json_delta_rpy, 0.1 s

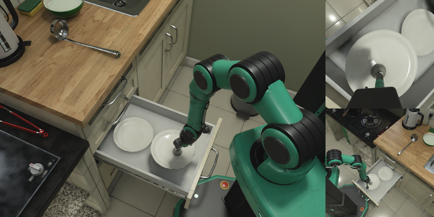R 159 -336 552, 13 -19 -97, 15 -97 21, 0. Camera 446 185 1715, -22 -54 -81, -94 35 2

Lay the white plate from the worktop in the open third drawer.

{"arm": {"position": {"x": -0.8, "y": 0.5, "z": -10.8}}}
